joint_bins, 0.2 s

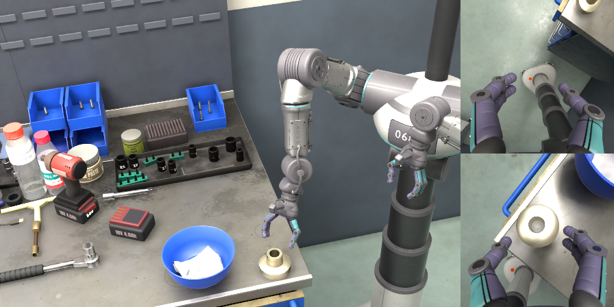R joints 131 12 7 114 -137 -15 -140, 390 -197 81, 47 -2 -88, -4 -100 0, 56, tips 0 -34 96, 8 33 97, -8 33 97. L joints 100 26 107 125 96 97 -11, 260 30 232, 22 -13 -97, -35 -94 5, 45, tips 0 29 96, 8 -27 97, -8 -28 97. Torso joints 415. Camera 1176 256 985, -66 -48 -58, -55 83 -7

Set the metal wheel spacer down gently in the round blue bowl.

128 128 128 127 128 128 128 172 128 128 128 128 128 128 128 128 128 128 128 128 127 128 128 127 139 128 128 128 128 128 128 128 128 128 128
